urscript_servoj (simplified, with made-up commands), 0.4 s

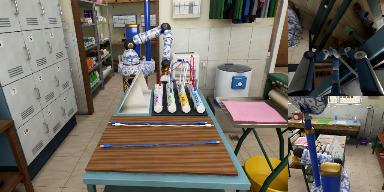R joints -103 63 -37 126 -55 -7 136, 304 302 753, 46 -4 -89, 89 7 46, 21, tips 0 -17 144, 15 8 145, -19 10 145. Torso joints 564. Base. Camera 1837 269 1345, -92 -9 -37, -8 100 -4
servoj([-1.7975, 1.1040, -0.6536, 2.1904, -0.9679, -0.1143, 2.3734])
rq_move(217)
set_thumb([0.000, -0.017, 0.144])
set_index([0.015, 0.008, 0.145])
set_middle([-0.019, 0.010, 0.145])
set_torso([0.564])
set_base([0.000, 0.000, 0.0000])

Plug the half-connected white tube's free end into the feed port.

servoj([-1.7968, 1.1050, -0.6554, 2.1907, -0.9685, -0.1180, 2.3719])
rq_move(223)
set_thumb([0.000, -0.017, 0.146])
set_index([0.012, 0.008, 0.146])
set_middle([-0.016, 0.009, 0.147])
set_base([0.000, 0.000, 0.0001])
